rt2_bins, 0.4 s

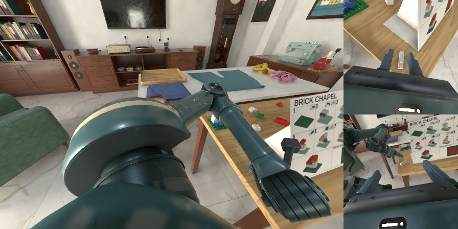R 396 -204 978, 10 98 -19, 99 -10 3, 110. L 412 137 847, 69 30 -66, 39 -92 -1, 37. Base. Head 69 37. Camera 61 81 1202, 29 74 -61, 93 -36 0

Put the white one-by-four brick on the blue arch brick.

0 128 128 128 128 128 128 0 125 117 111 128 127 136 169 128 128 128 128 128
